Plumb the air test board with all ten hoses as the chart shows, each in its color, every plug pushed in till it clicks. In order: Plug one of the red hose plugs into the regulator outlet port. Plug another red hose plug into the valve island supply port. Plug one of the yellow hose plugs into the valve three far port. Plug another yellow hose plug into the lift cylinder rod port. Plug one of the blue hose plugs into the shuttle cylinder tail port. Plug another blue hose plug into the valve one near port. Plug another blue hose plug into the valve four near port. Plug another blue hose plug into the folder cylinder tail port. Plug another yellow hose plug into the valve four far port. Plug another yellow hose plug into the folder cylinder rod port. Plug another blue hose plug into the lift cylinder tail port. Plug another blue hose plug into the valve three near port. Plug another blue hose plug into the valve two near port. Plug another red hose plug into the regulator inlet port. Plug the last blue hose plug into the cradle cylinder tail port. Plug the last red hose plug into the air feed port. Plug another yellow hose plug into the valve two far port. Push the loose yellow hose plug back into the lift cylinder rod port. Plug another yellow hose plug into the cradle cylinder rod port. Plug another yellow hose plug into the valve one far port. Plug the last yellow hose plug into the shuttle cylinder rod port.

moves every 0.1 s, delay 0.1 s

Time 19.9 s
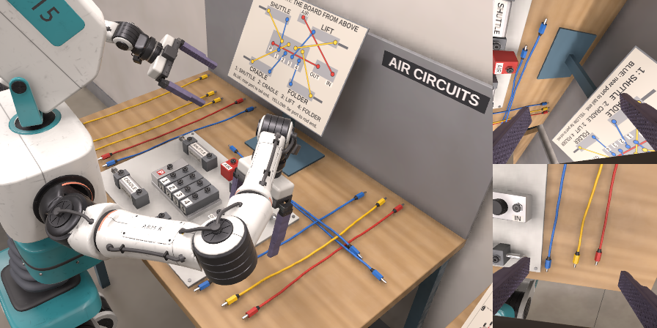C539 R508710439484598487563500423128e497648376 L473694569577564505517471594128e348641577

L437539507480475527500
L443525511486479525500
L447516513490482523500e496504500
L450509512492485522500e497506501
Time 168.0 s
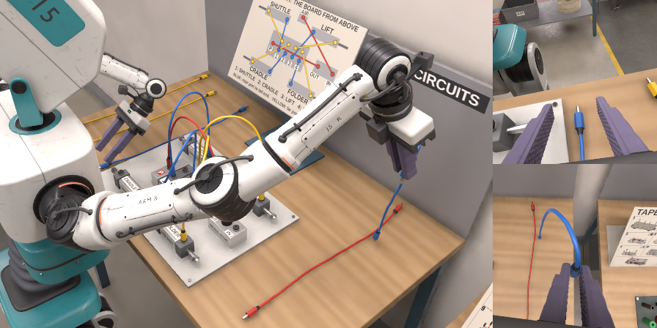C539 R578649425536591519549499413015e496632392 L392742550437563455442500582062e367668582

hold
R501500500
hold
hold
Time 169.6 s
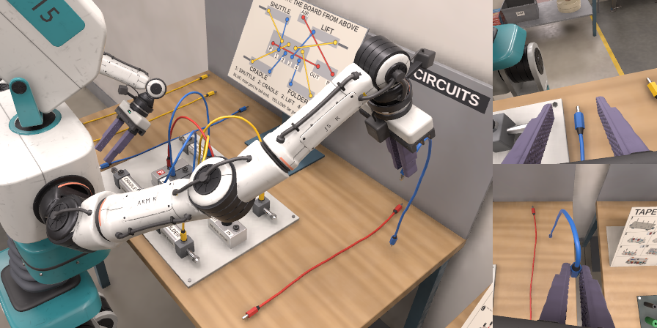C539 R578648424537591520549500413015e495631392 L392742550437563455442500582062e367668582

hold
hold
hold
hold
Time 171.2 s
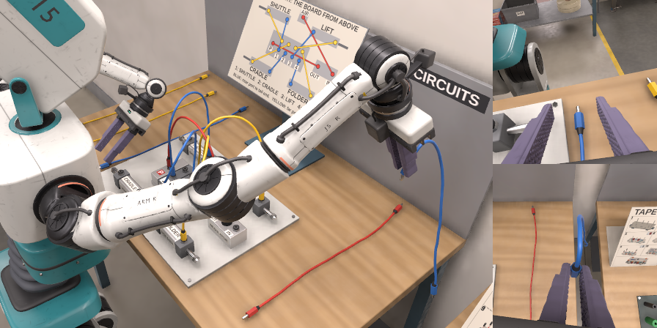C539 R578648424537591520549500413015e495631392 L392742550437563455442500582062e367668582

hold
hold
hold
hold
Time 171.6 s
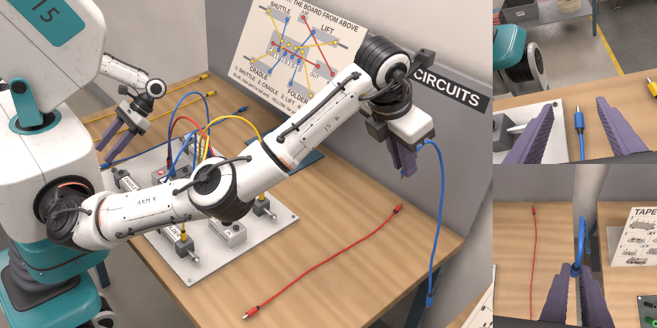C539 R578648424537591520549500413015e495631392 L392742550437563455442500582062e367668582

hold
hold
hold
hold
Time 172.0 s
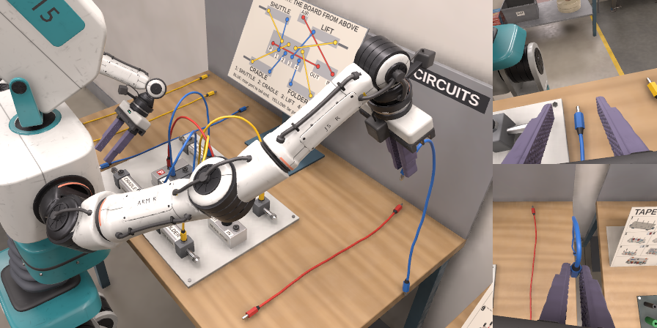C539 R578648424537591520549500413015e495631392 L392742550437563455442500582062e367668582

hold
hold
hold
hold
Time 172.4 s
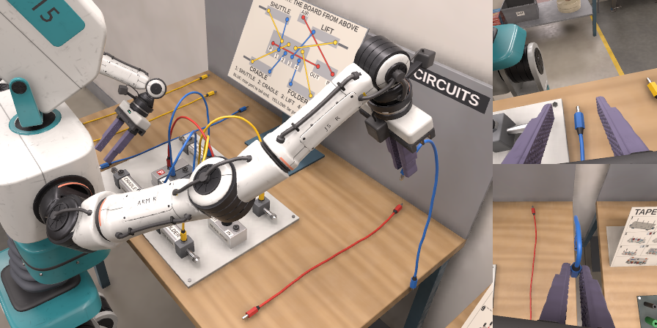C539 R578648424537591520549500413015e495631392 L392742550437563455442500582062e367668582

hold
hold
hold
hold
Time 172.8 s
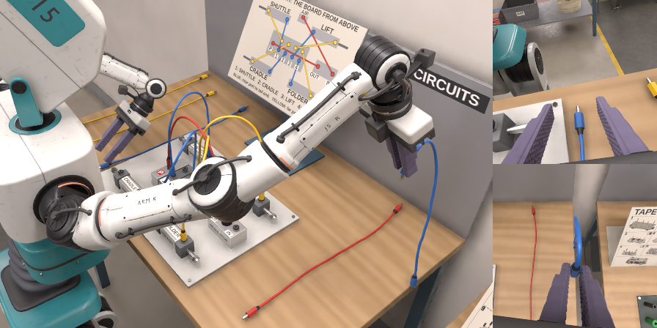C539 R578648424537591520549500413015e495631392 L392742550437563455442500582062e367668582

hold
hold
hold
hold
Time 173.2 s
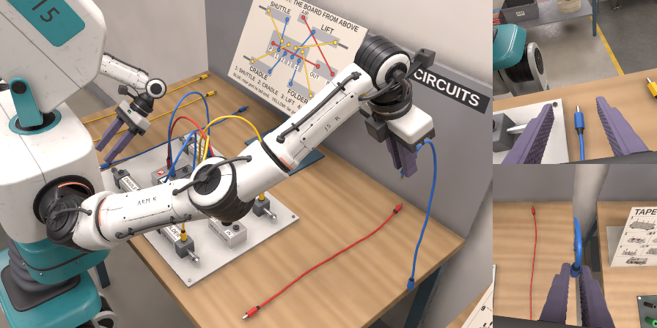C539 R578648424537591520549500413015e495631392 L392742550437563455442500582062e367668582

hold
hold
R487502519500499500500
R474506538501497500500e500507484
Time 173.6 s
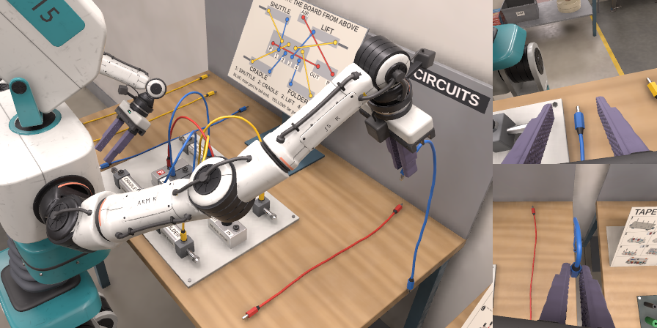C539 R578648424537591520549500413015e495631392 L392742550437563455442500582062e367668582

R472513543501493500500
R474522542502490500500
R479530540503487500500
R483534536504484501500
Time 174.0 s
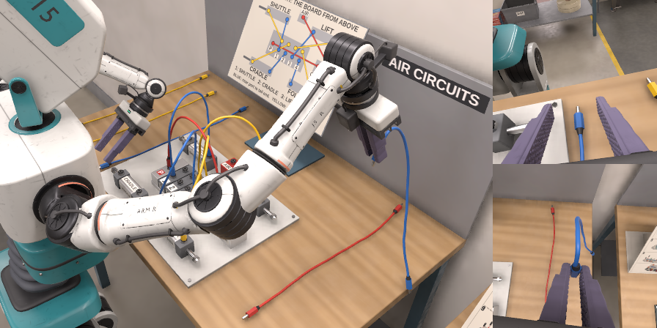C539 R567654442536590524556500417015e496636385 L392742550437563455442500582062e367668582

R485531533504482501500
R487527531504482500500
R488523528504482500500e503510498
R489520526503481500500
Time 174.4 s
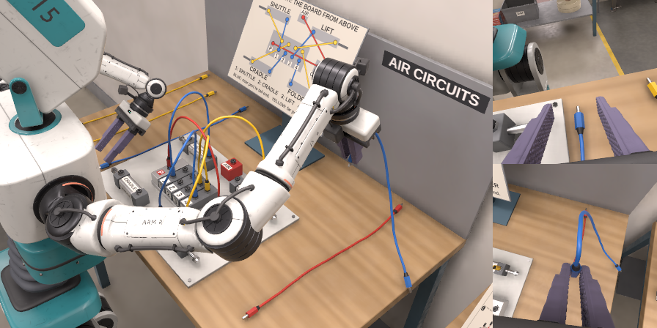C539 R560667457528589537575504434015e498645383 L392742550437563455442500582062e367668582

R489517525503481500500
R489517526504482500500
R490516525504482500500
R490515523504482499500
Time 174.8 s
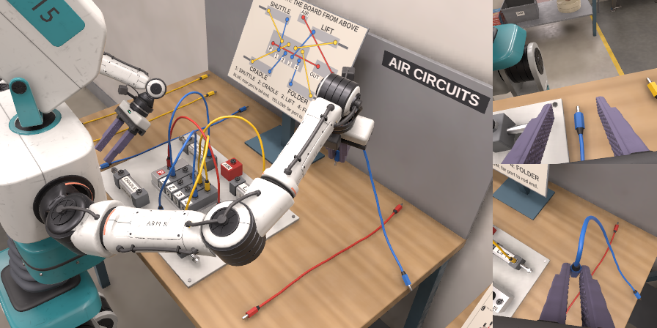C539 R555676468516587547591506458015e500648384 L392742550437563455442500582062e367668582

R490514523503482499500
R490514523503482500500
R490515523503482500500
R489515523504483499500
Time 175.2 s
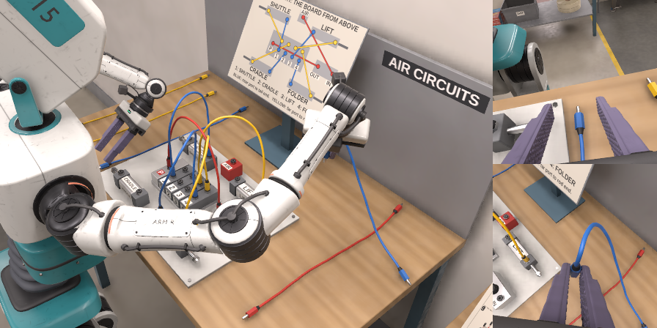C539 R551682478502584554599507485015e503652390 L392742550437563455442500582062e367668582

R487515523504483499500e505506517
R487515523503482500500e503505521
R486516524503482500500
R485517524503482499500
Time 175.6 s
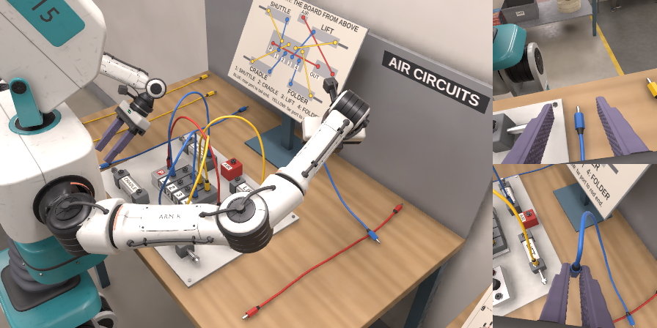C539 R546689489487582556599507513015e505655399 L392742550437563455443500582062e367668582

R483517524503482499500
R481517524503483500500
R479518525503483500500
R477519525504482500500
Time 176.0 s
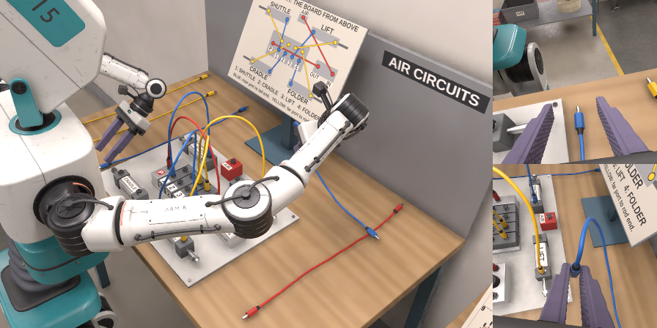C539 R538696499472579554592505540015e506660411 L392742550437563455443500582062e367668582

R474521526504482499500
R470522525503482499500e496509528
R465523524503484500500e495509523
R461525522502486500500 Le500501501
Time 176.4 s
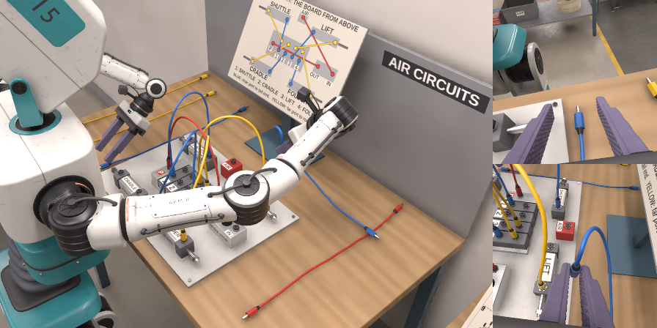C539 R526706511458577548577502564015e504665423 L392742550437563455443500582062e367668582

R458525515502490500500e501516498 Le501497501
R457523508502495500500
R463525504
R472524504
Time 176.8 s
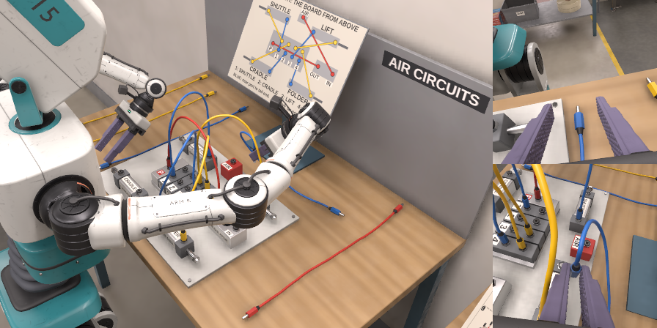C539 R508717518451576543566500575015e504671423 L392742550437563455442500582062e367668582

R482526505
R490525505
R495515504500499500500
hold
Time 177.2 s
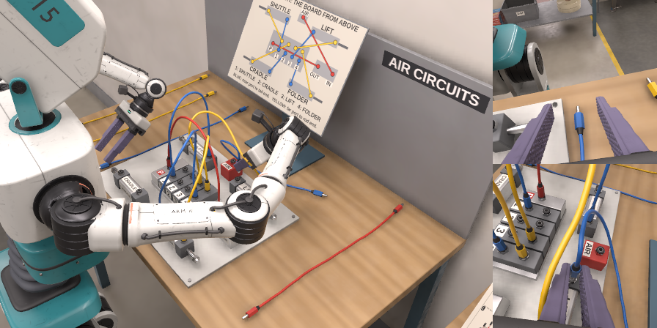C539 R499728520451575543566500575015e504677421 L392742550437563455442500582062e367668582

hold
hold
hold
hold
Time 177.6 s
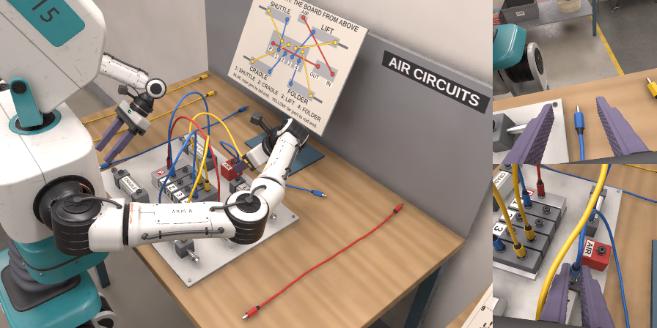C539 R499729521451576543566500575015e504678422 L392742550437563455442500582062e367668582

hold
hold
hold
R499504499
R498508498499500499500
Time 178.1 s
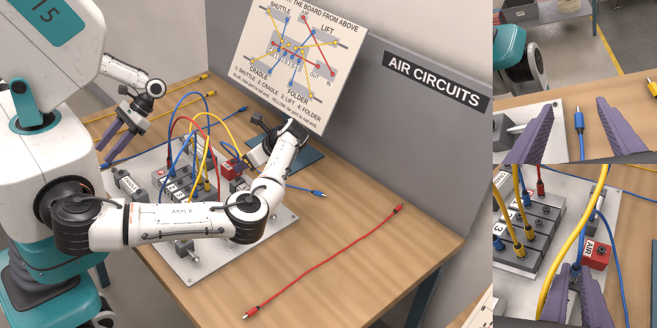C539 R499729521451576543566500575015e504678422 L392742550437563455442500582062e367668582

R498509498
R499506499500500500500
R500507500
R501508500
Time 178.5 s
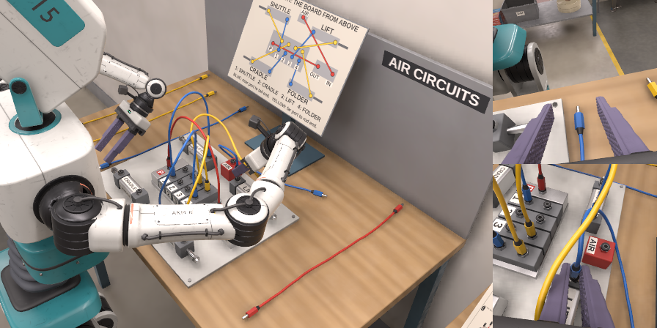C539 R498732520451576542566500575015e504679421 L392742550437563455442500582062e367668582

R500506500
hold
hold
R501496501
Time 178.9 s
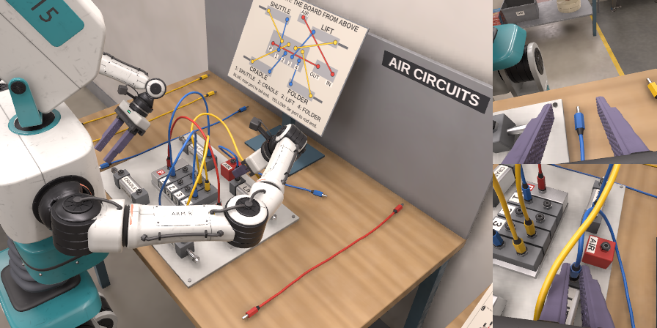C539 R498733520451576543566500575015e504680421 L392742550437563455442500582062e367668582

R502487502500500500500e501490501
R500486502
hold
hold
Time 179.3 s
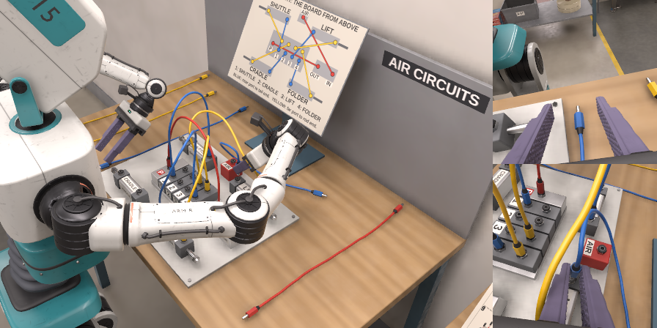C539 R499729520451576543566500575015e504677422 L392742550437563455442500582062e367668582

hold
hold
R499504501
R499509501
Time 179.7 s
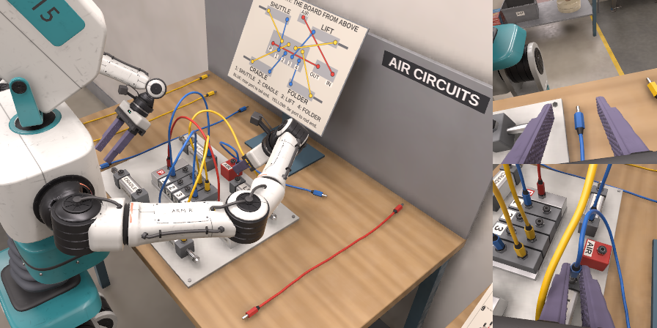C539 R499729520451576543566500575015e504677422 L392742550437563455442500582062e367668582

R500509501
R500506500
R500507500
R500508500
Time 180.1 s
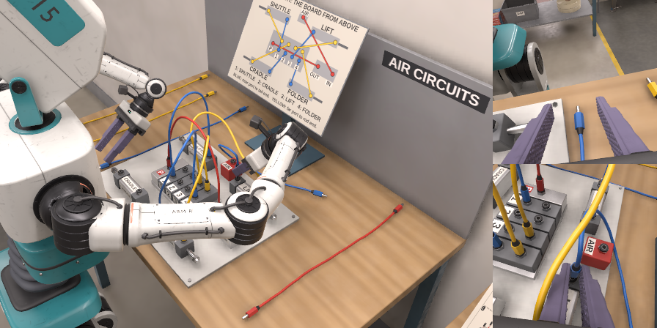C539 R498732521451576543566500576015e504679422 L392742550437563455442500582062e367668582

R501506500
hold
R500503501
hold
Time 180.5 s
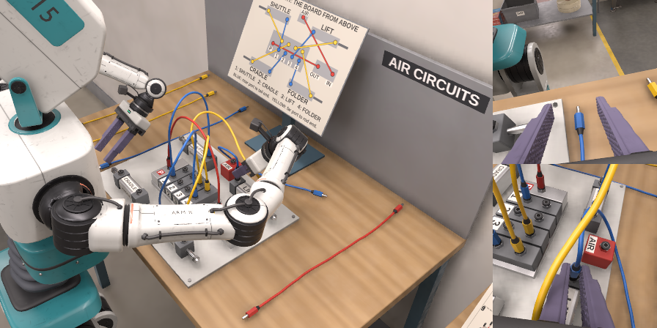C539 R498734521450575543565500576015e504680422 L392742550437563455442500582062e367668582

R500504501
R500508501499501499500
R500513501
R500516501498500498500
R500516501498500497500
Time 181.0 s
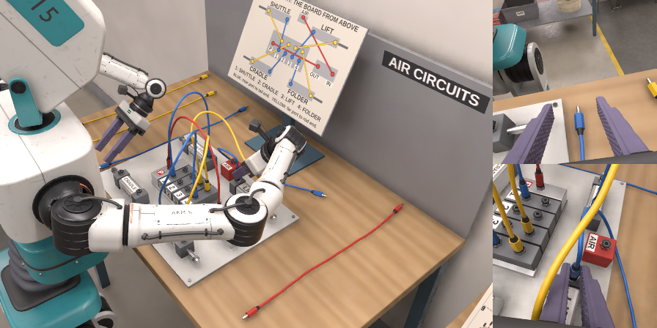C539 R498735521451576543566500575015e504680422 L392742550437563455442500582062e367668582

R500516501
hold
R501508501499500500500
R501505501500500500500
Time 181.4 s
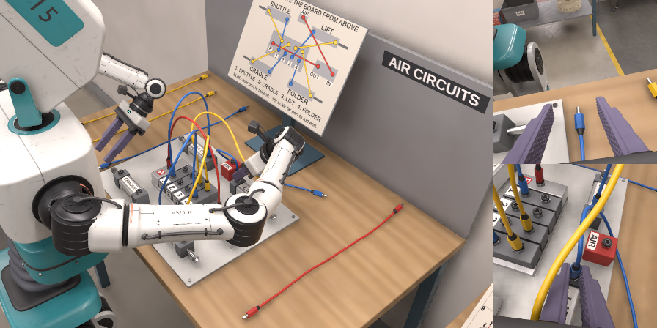C539 R498736521452577542566500575015e503681423 L392742550437563455442500582062e367668582

R501502501500501500500
R501499501501501501500
hold
R501498501
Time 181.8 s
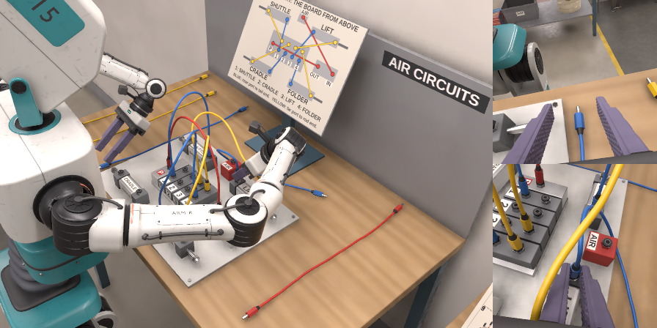C539 R498736521451576542566501576015e503681423 L392742550437563455442500582062e367668582

hold
hold
R501498501501500500510
R501498501501500500509
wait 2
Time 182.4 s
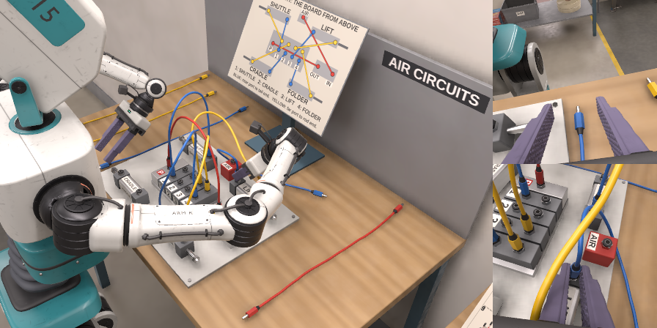C539 R498736521450576542565501576015e503681423 L392742550437563455442500582062e367668582

hold
R504492495
R511480490
R523477490500503500500e503486493
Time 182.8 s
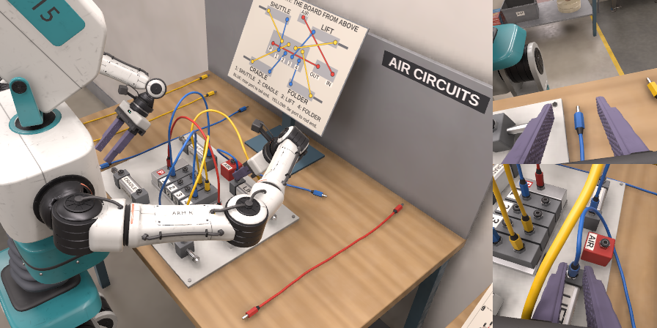C539 R500733520450576543566500576023e504681422 L392742550437563455442500582062e367668582

R535483495500507500512e502487501
R542501502500511500500
R541523509500515500522
R537536512500518500500
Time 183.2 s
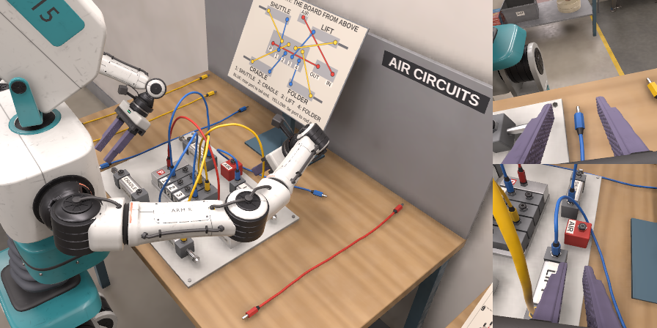C539 R516730519456575549575500567024e504677422 L392742550437563455443500582062e367668582

R533537514501519500500
R530530516501519500500
R528522516500519500500
R527515516500518499500
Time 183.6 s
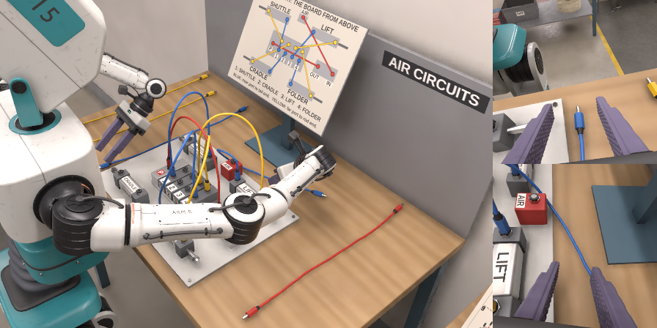C539 R530744525470574560590501544046e502684427 L392742550437563455443500582062e367668582

R527511516501517499500
R519507511501512500500
R508503505
hold
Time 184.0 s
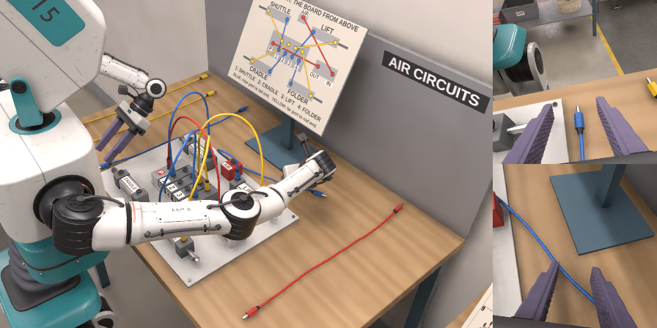C539 R539748530483574565597501524046e500686432 L392742550437563455442500582062e367668582

hold
hold
R501505500500500499497
R502510500
R502512501
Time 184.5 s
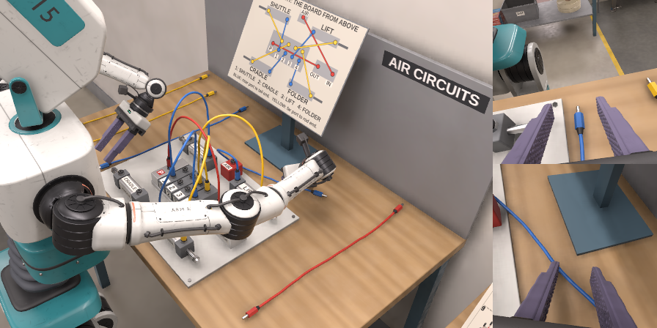C539 R539748530484574565597500524046e500686432 L392742550437563455442500582062e367668582

R501511501
R501507500
hold
R500500501
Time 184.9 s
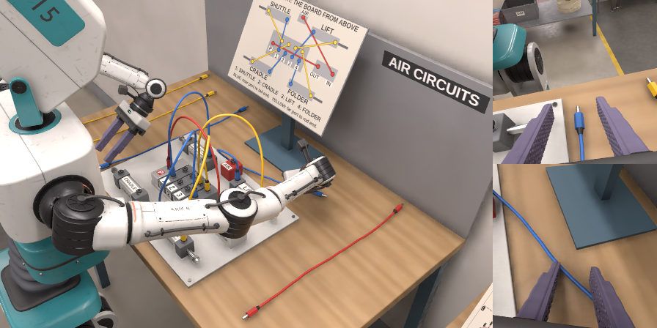C539 R540753530484574565597500524043e498688435 L392742550437563455442500582062e367668582

R500500501499501499464
R500500500
R500500500500500500500
hold
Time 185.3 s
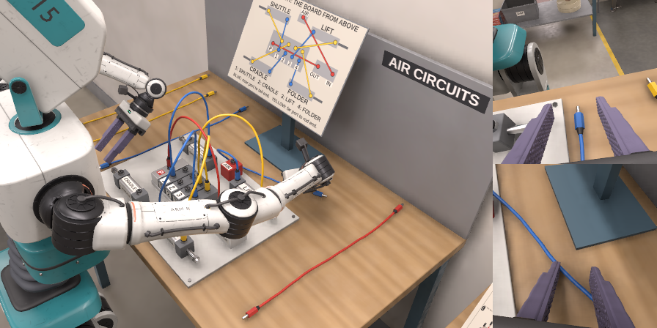C539 R540753530485575565597499524043e498688434 L392742550437563455442500582062e367668582

hold
hold
hold
hold
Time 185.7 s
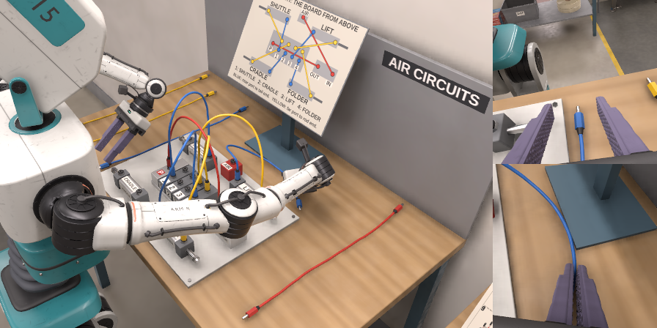C539 R540753530485575565597499524006e498688435 L392742550437563455442500582062e367668582

hold
hold
hold
hold
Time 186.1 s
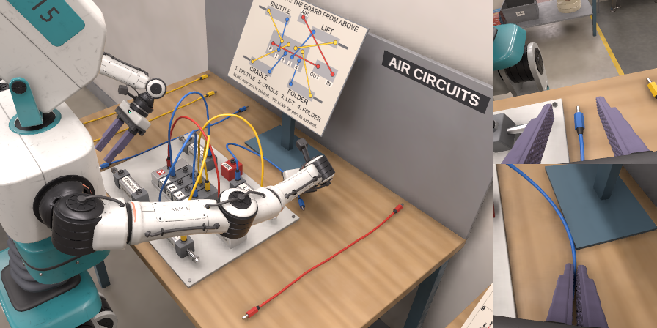C539 R540753530485575565597500524006e498688435 L392742550437563455442500582062e367668582

hold
hold
R504492491e506493488
R508485482e511490479
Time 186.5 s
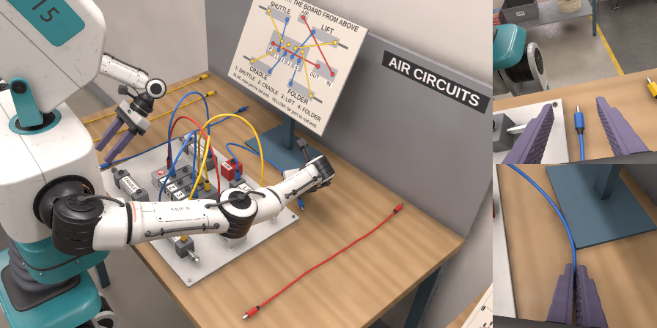C539 R540753530485575565597500524006e498688435 L392742550437563455442500582062e367668582

R510482476e510490473
R509482475
R509482473
R510482471
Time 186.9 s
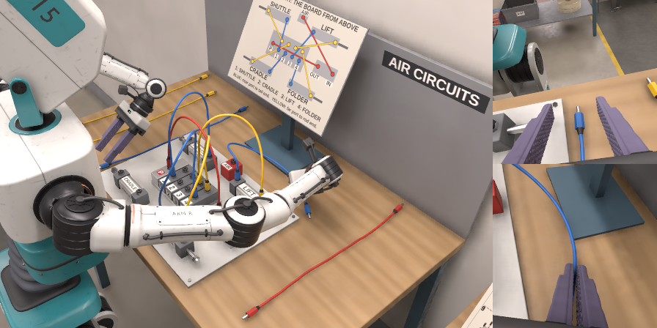C539 R544746521485575565597499524006e503684424 L392742550437563455442500582062e367668582

R511483468
R512484467
R511485466
R511487465
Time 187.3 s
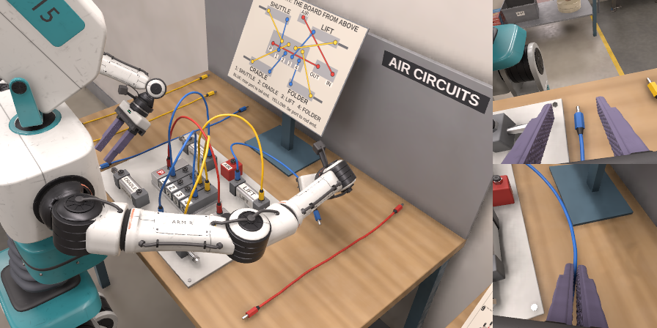C539 R548738507485575565597499524006e505681412 L392742550437563455442500582062e367668582

R511490464e501493477
R510493464e500493477
R510497463e499498479
R509500463e498501480
